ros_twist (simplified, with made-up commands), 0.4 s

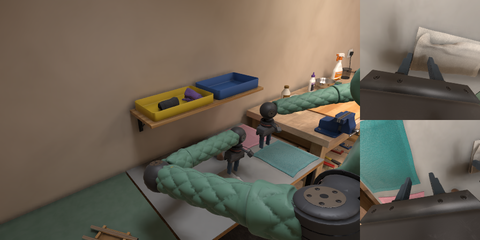R 629 -322 133, 0 0 -100, 0 100 0, 46. L 658 -101 46, 0 12 -99, -4 99 12, 40. Camera -49 678 856, 75 -50 -43, -57 -82 -6

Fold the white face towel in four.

right_twist: {linear: {x: 0.000, y: 0.002, z: 0.000}, angular: {x: 0.00, y: 0.00, z: 0.00}}
right_gripper: {position: 0.046}
left_twist: {linear: {x: 0.000, y: 0.000, z: -0.005}, angular: {x: 0.00, y: 0.00, z: 0.00}}
left_gripper: {position: 0.040}
